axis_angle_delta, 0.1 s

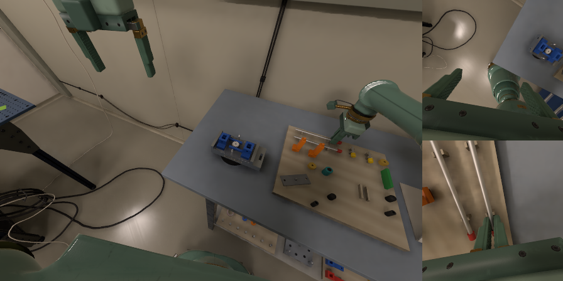R 631 -398 37, 0 0 -100, 97 -26 0, 7. L 444 259 358, 0 0 -100, 0 -100 0, 110. Base. Camera 161 14 515, 61 12 -78, 19 -98 0

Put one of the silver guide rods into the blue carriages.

right position: 0.0 0.0 1.4; rotation: 0.14 -0.99 -0.07 0.1; gripper: 0.0
left position: 0.0 0.0 0.0
base: 0.0 0.0 0.0
